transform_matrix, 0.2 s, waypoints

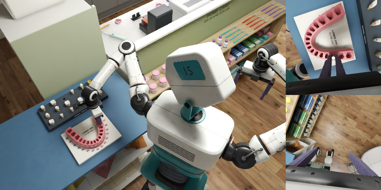R 413 -155 293, 0 0 -100, 0 -100 0, 128. L -35 489 80, 0 0 -100, 47 88 0, 14. Base. Camera -471 -140 1235, 50 35 -79, 54 -84 -4
right matrix: 1.000 0.000 0.000 0.413 0.000 -1.000 0.000 -0.155 0.000 0.000 -1.000 0.293; gripper: 0.128
left matrix: -0.884 0.468 -0.002 -0.035 0.468 0.884 0.001 0.489 0.002 0.000 -1.000 0.080; gripper: 0.014
base: 0.000 0.000 0.000

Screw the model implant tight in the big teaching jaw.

right matrix: 1.000 0.000 0.000 0.411 0.000 -1.000 0.000 -0.155 0.000 0.000 -1.000 0.293
left matrix: -0.220 0.975 0.004 -0.036 0.975 0.220 0.009 0.490 0.008 0.006 -1.000 0.081; gripper: 0.000
